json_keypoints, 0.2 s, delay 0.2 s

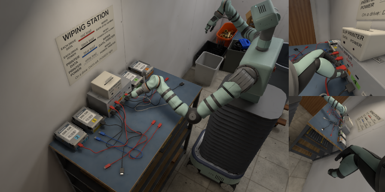R 420 -305 232, 16 -7 -98, 42 91 0, 19, tips 12 17 104, 12 61 105, 6 36 62. L 610 467 114, 74 -2 -67, -3 -100 -1, 4, tips 15 -28 104, 13 -51 106, 6 -38 52. Base. Camera -20 1256 1132, 38 -59 -71, -84 -54 0
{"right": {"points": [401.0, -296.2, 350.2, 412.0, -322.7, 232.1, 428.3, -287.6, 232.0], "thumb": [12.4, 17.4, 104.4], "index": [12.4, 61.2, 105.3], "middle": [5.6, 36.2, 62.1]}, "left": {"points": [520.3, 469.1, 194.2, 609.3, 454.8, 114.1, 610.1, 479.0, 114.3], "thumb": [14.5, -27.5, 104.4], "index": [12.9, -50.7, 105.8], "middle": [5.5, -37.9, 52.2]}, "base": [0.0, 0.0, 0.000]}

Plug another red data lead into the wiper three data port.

{"right": {"points": [401.0, -296.1, 350.4, 412.0, -322.6, 232.3, 428.3, -287.5, 232.2], "thumb": [12.2, 16.9, 104.2], "index": [12.3, 61.0, 105.3], "middle": [5.6, 36.2, 62.2]}, "left": {"points": [533.3, 483.5, 174.1, 622.7, 476.5, 93.7, 622.3, 496.5, 94.0], "thumb": [14.0, -37.3, 101.6], "index": [14.4, -39.7, 102.4], "middle": [5.5, -37.4, 52.8]}, "base": [0.0, -0.2, 0.000]}
